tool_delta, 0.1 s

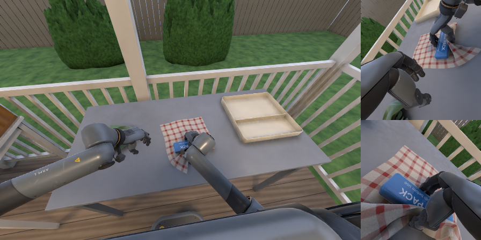R 52 655 364, -1 100 0, -24 0 97, 60, tips 17 10 124, 27 87 125, 6 87 124, -16 86 121. L -176 536 290, 1 100 -1, -61 0 -79, 40, tips 17 -18 123, 26 -75 125, 6 -75 124, -15 -75 121. Base. Head -8 50. Camera 1476, 0 77 64, 100 0 0

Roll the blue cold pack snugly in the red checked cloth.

R500500499500500498501t500497500i500503500m500504500r499506500 L500500500500500500501t500500500i500500500m500500500r500500500 B500500500
